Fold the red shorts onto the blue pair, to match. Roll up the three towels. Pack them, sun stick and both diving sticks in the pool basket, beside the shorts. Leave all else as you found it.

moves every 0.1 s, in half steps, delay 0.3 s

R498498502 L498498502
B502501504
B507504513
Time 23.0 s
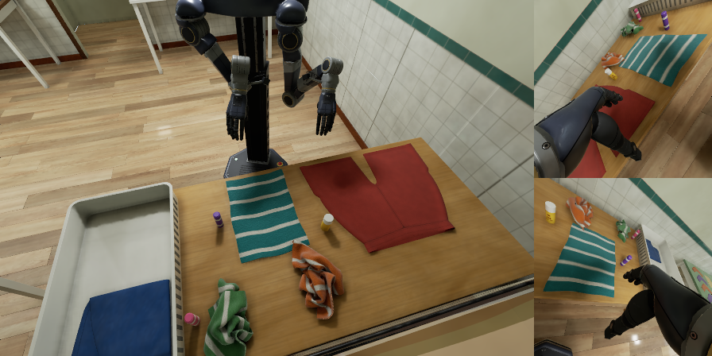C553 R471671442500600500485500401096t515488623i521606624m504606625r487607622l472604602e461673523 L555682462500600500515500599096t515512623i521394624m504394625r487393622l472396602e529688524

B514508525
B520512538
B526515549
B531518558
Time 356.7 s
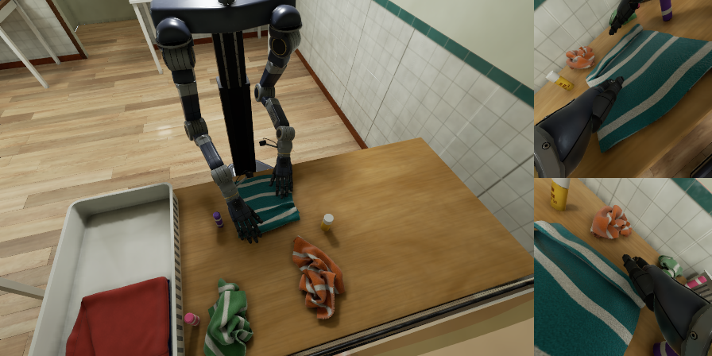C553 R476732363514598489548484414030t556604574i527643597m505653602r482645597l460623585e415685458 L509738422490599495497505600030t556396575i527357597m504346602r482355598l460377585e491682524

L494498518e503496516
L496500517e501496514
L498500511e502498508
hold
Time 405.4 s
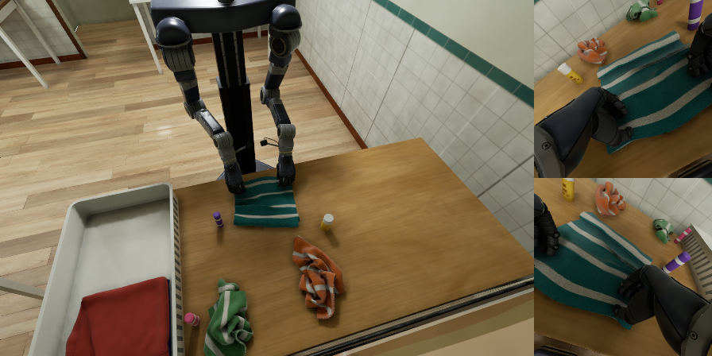C553 R467731408518598502519499402020t516528624i521562626m504564625r487564621l472566609e407685497 L510731417483599496481501598023t515473624i521435625m504435625r488435622l472434609e499685521

Rt500505500i500493499m500495500r500496500l500494500 L498506502t500495500i500505500m500504500r500505500l501506500
Rt500505500i500493499m500495500r500496500l501494500 Lt500495500i500505500m500504500r500505500l501506500
Rt500505500i500494499m500496500r500496500l501494500 Lt499495500i500505500m500504500r500505500l500506500
Rt500506499i500495499m500496500r500496501l500494500 Lt499494499i500505500m500504500r500505500l500506500
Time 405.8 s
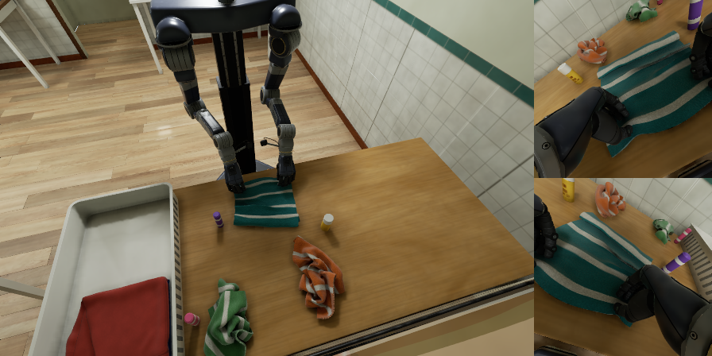C553 R468731408518598502519499402009t515532625i521555626m504558625r488559621l472558610e407685497 L510731417483599496481501598014t516469625i521440625m504439625r488441622l472441609e499685521

Rt500507500i500495499m500496501r500496501l500494500 Lt499493499i500505500m500505500r500505500l500506500
Rt500504500i500495499m500496501r500496500 Lt500495500i500506500m500505500r500505500
Rt499503499m500495500r500495500 Lt500498500i500507499m500503500r500506500
R497510507t500512496i499495498m500498499r500494500 L498506502t500496499m500501499l500500499
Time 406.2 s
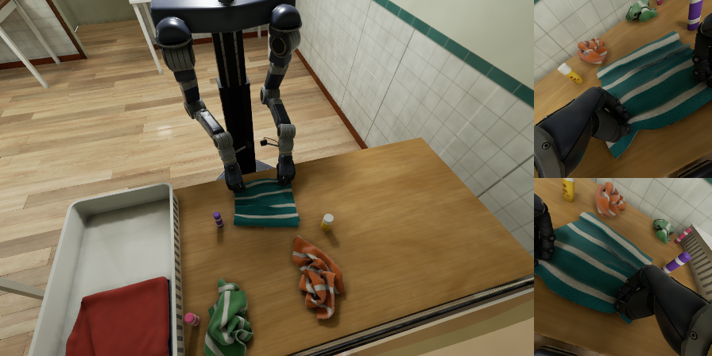C553 R468731408518598502519499402003t516534625i521551626m504554625r488554622l472551610e407685496 L510731417483599496481501598008t515466625i521446626m504442626r488446622l472449610e499685521

R497510507t501524491i498489495m501495497 L499506504502500502500t501483495i499509497m500505498r500504499
Rt503535485i498484493m501493496 Lt502471489i499513494m500508497
Rt504536484i498482492m501492496 Lt504464484i498518492m501509496
hold
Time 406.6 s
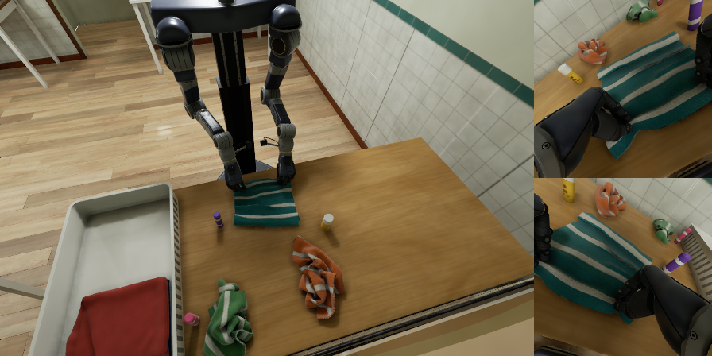C553 R468731408518598502519499402001t515535625i521549625m504552625r488548622l472549610e407685497 L510731417483598496481500598004t516466625i521449626m504444625r488451622l472451609e499685521

R499508504
Rt503535483m500491496 Li497520491m500508497
Rm500490496
R498510502
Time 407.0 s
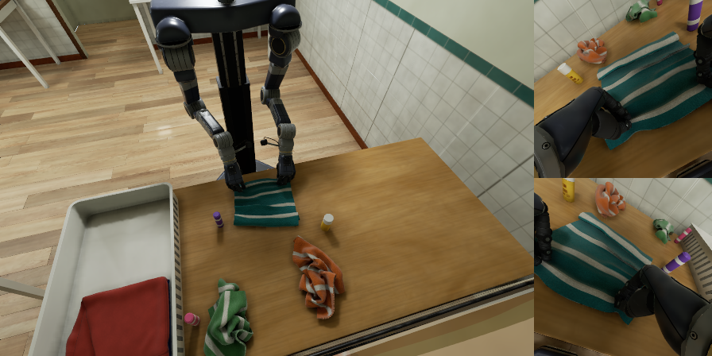C553 R467731409518598503519499402000t515539625i521543623m505553625r488547622l472549610e407685497 L510730417483598496481500598000t517461625i522447626m505446625r488453621l472451609e499685521

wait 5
R497508503
hold
hold
R495502503496500501500 L503500503496500499500
R491494506492502502500 L506492507491500498500
R492490508490502500500 L504490509489500496500
R494488511490500500500 L502488510489500496500m501507496
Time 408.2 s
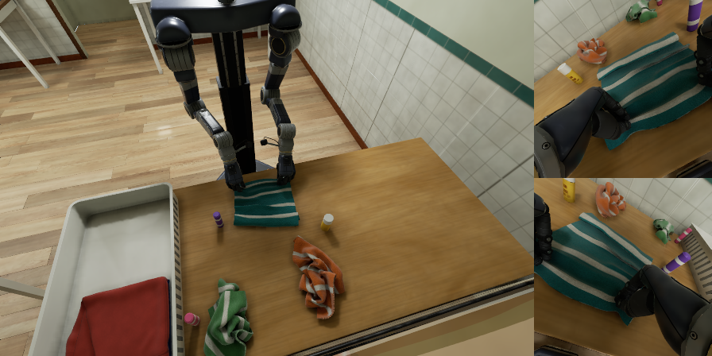C553 R468730409518598502519499402000t513539625i521544623m503553626r488547622l472549610e407685498 L510730417483598496481501598000t515461625i520447626m504447625r488453621l472451609e498685521

R495488513492500500500 L499488515491500498500
R496490517494500499500 L500490518494500499500
R494492522493500497500 L496492521494500499500i499521491
R494494522493500497500 L496492521494500499500
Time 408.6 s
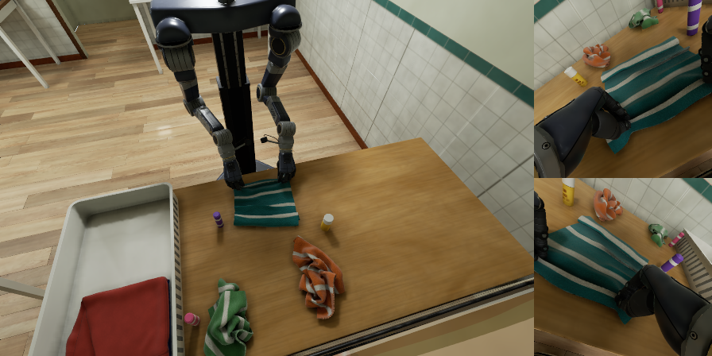C553 R466728410518598495519492402000t513540624i521544623m503554626r488547622l472549610e405684503 L511728418485598488481509598000t515461624i520447626m504447625r488453621l472451609e493682525

R495496513 L498496517
hold
R500500500 L500502500500500498500
hold
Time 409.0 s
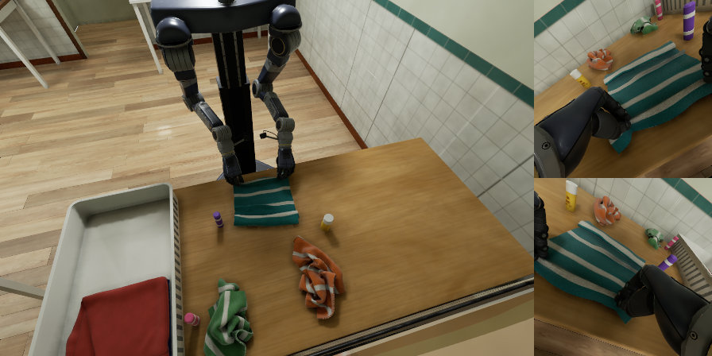C553 R465727414519598491519487403000t513540624i521544623m503554626r488547622l472549610e404681508 L510726423485598484481513597000t516461625i521447626m504447624r488453621l472451609e488680529

L500500502
hold
Le509502502
Le515504505
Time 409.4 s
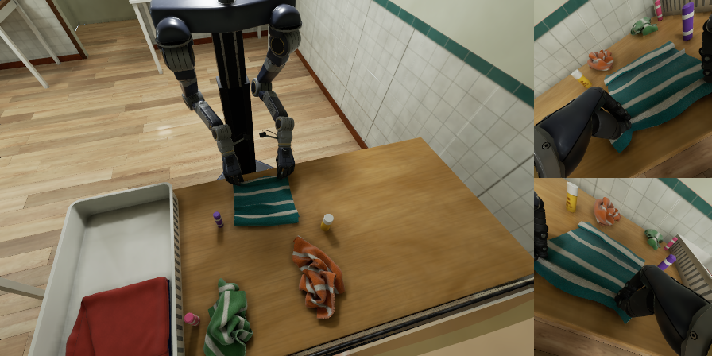C553 R465727414519598491519487403000t513540624i521544623m503554626r488547622l472549610e404681508 L510727423486598484481514597000t516461625i521447626m504447624r488453621l472451609e488679530

Le520506506
Le522506507
L498498502500498500500
R498496500496496501500 L496496509498494500500
